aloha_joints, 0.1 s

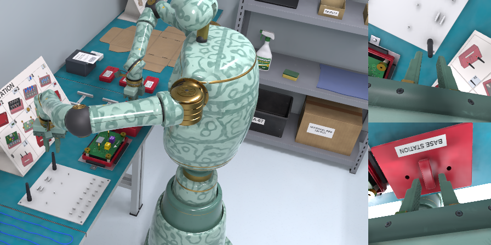R joints 99 41 -128 127 -131 72 -101, 328 -183 81, 0 0 -100, -13 -99 0, 32. L joints 92 31 -110 80 114 -81 -9, 531 192 104, 0 0 -100, 99 14 0, 27. Torso joints 369. Base. Camera -62 1336 1226, 8 -79 -61, -98 -18 10
[1.611, 0.536, -1.914, 1.402, 1.990, -1.419, -0.152, 0.24, 1.724, 0.713, -2.231, 2.222, -2.293, 1.251, -1.765, 0.29, 0.369, 0.000, 0.000, 0.000]

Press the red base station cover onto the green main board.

[1.611, 0.537, -1.914, 1.403, 1.989, -1.418, -0.153, 0.24, 1.702, 0.701, -2.234, 2.212, -2.313, 1.245, -1.748, 0.29, 0.369, 0.000, 0.000, 0.000]
